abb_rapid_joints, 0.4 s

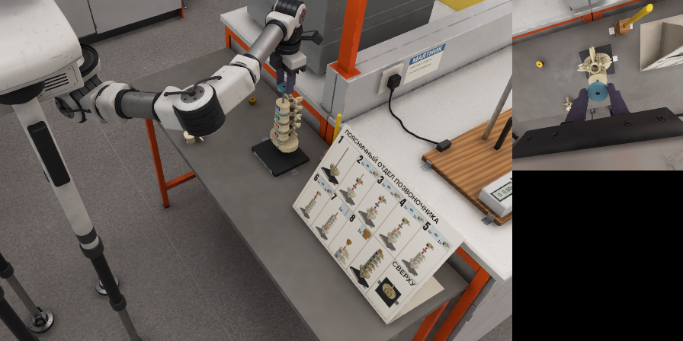R joints 65 104 -82 92 -75 96 30, 746 -157 286, 0 0 -100, -1 -100 0, 36. Torso joints 623. Base. Camera 80 -1032 1171, 36 55 -75, 84 -54 1
MoveAbsJ [65.3,104.5,-82.5,92.4,-75.0,96.4,29.8], vmax, fine, tool0;
g_MoveTo 36.2;
Set_torso [623.5];
Set_base [0.0,0.0,0.0];

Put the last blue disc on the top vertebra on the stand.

MoveAbsJ [65.5,103.7,-83.2,93.2,-75.8,95.5,30.0], vmax, fine, tool0;
g_MoveTo 34.8;
Set_base [-0.1,0.1,0.0];
